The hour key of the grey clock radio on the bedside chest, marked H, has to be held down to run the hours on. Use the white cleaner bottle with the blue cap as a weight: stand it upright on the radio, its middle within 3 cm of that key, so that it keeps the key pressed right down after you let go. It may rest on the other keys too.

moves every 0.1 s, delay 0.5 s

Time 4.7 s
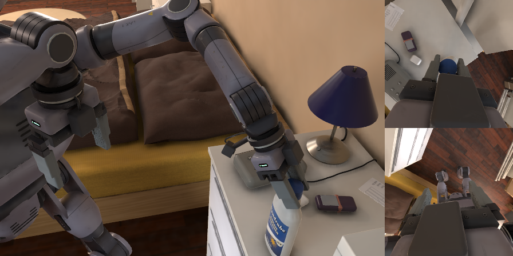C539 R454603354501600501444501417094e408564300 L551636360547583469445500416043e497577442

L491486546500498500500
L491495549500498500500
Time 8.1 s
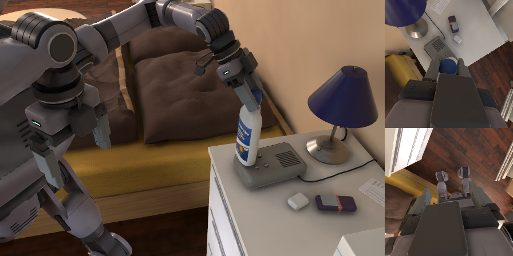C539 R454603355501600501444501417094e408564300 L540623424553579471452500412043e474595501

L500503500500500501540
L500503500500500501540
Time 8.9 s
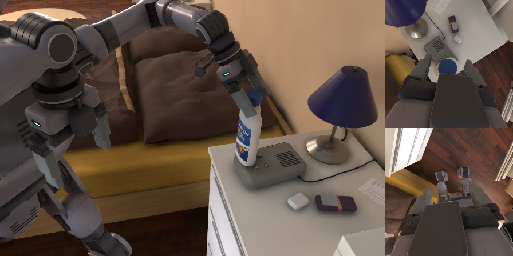C539 R454603354501600501444501417094e408564300 L540624424554579471452500412083e474595501

L485477508
L480471510
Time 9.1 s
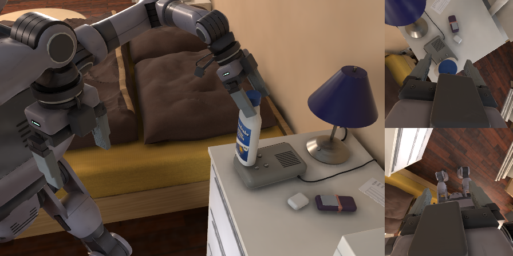C539 R454603354501600501444501417094e408564300 L540624424553579471452500412083e474595501

L478468511
L479468511
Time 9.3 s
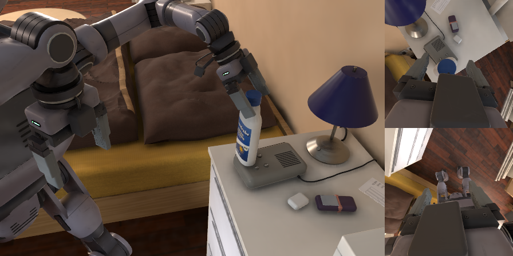C539 R454603354501600501444501417094e408564300 L540624424553580471452500412094e474595501

L482473509
L487480507
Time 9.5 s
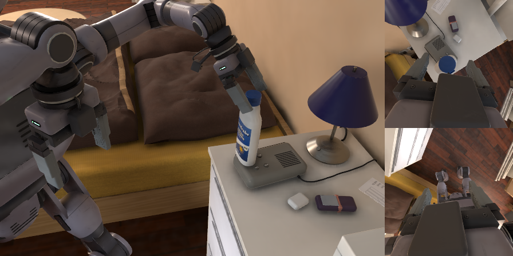C539 R454603354501600501444501417094e408564300 L538621425553579471452500412094e473595501

L493489504
hold
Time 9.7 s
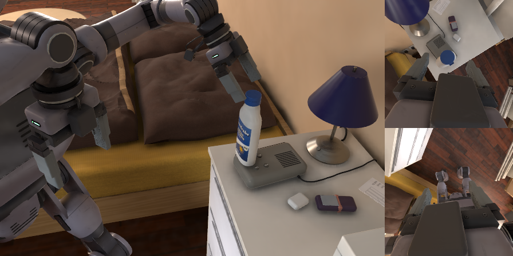C539 R454603354501600501444501417094e408564300 L533613428554579471452500412094e472597503

hold
hold
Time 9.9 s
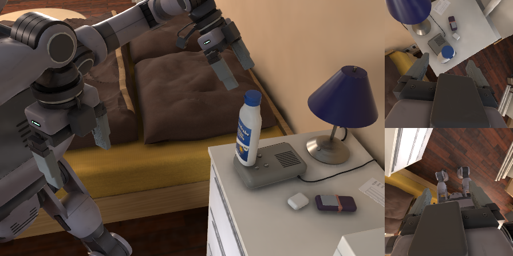C539 R454603354501600501444501417094e408564300 L529608430554579471452500412094e471598503

hold
hold
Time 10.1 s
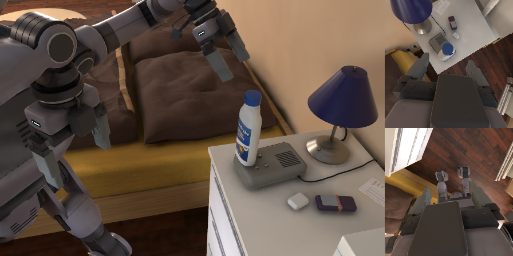C539 R454603354501600501444501417094e408564300 L526603432554579471452500412094e471598504

hold
hold
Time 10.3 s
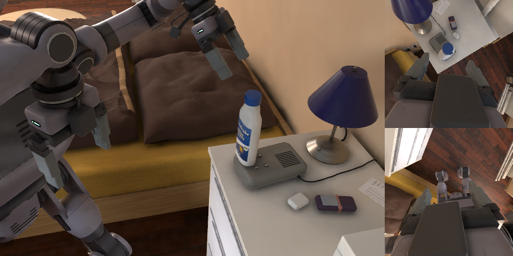C539 R454603354501600501444501417094e408564300 L526602432554579471452500412094e471597504

hold
hold
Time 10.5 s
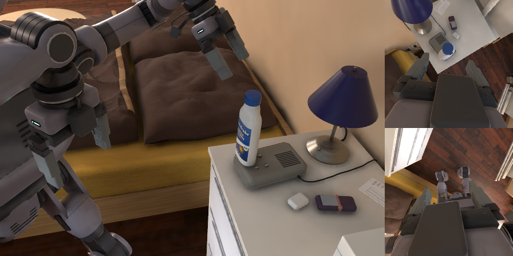C539 R454603354501600501444501417094e408564300 L526602432553579471452500412094e471597504

hold
hold
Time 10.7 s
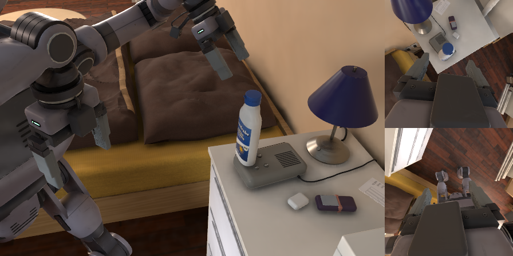C539 R454603354501600501444501417094e408564300 L526602432553579471452500412094e471597503

hold
hold
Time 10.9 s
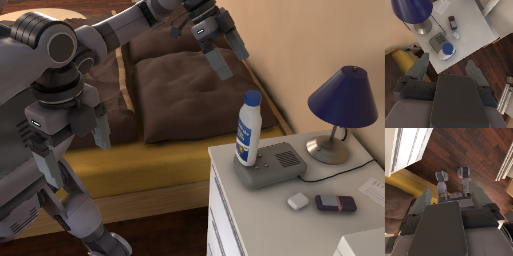C539 R454603354501600501444501417094e408564300 L526602432553579471452500412094e471597503

done
